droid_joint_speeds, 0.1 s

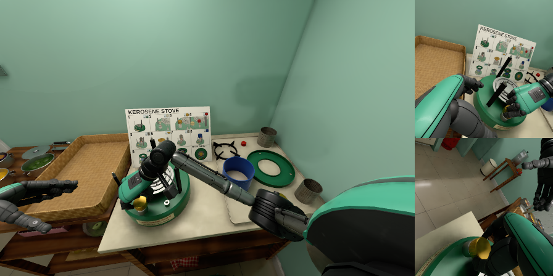R joints 35 13 -43 104 55 -83 -46, 402 68 126, 16 4 -99, -14 99 2, 23, tips 15 20 124, 15 71 125, 6 45 62, -10 42 56, -22 42 51. L joints 0 33 21 122 83 -82 29, 401 219 241, -15 -79 -59, -99 11 10, 96, tips 15 12 123, 21 -106 124, 4 -106 125, -13 -107 122, -28 -104 102. Torso joints 310. Base. Head -23 35. Camera 108 -35 579, 72 -33 -61, -40 -92 2

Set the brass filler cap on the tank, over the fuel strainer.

[-0.05, 0.01, -0.03, -0.06, -0.03, 0.08, -0.06, 0.92, 0.000, 0.000, 0.000, 0.000, 0.000, 0.000, 0.000, 0.000, 0.000, 0.000, 0.000, 0.000, 0.000, 0.000, 0.000, 0.00, 0.00, 0.00, -0.01, 0.00, 0.00, 0.00, 0.00, 0.000, 0.000, 0.000, 0.000, 0.000, 0.000, 0.000, 0.000, 0.000, 0.000, 0.000, 0.000, 0.000, 0.000, 0.000, 0.000, 0.000, 0.000, 0.00, 0.00, 0.00]
